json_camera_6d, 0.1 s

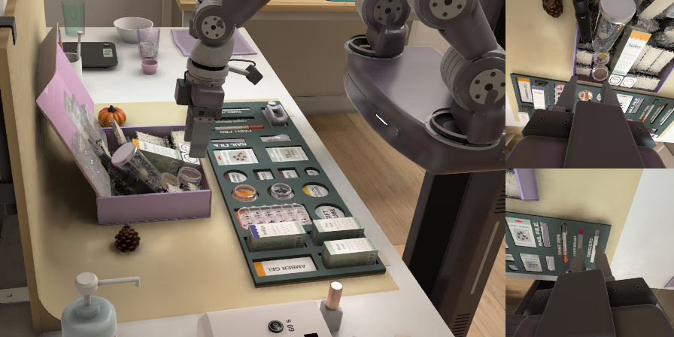R -99 -227 1392, -8 85 53, -53 -48 70, 22. L -102 -45 1089, -19 85 49, -24 -53 81, 46. Base. Camera 674, 9 -85 -52
{"right": {"position": [-0.099, -0.227, 1.392], "rotation": [-0.844, 0.219, -0.489, -0.530, -0.484, 0.696], "gripper": 0.022}, "left": {"position": [-0.102, -0.045, 1.089], "rotation": [-0.951, -0.036, -0.307, -0.242, -0.529, 0.813], "gripper": 0.046}, "base": [0.000, 0.000, 0.000]}

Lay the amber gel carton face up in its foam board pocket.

{"right": {"position": [-0.099, -0.227, 1.392], "rotation": [-0.844, 0.219, -0.489, -0.530, -0.483, 0.697], "gripper": 0.022}, "left": {"position": [-0.146, -0.067, 1.122], "rotation": [-0.942, -0.071, -0.328, -0.241, -0.535, 0.810], "gripper": 0.046}, "base": [0.000, 0.000, 0.000]}
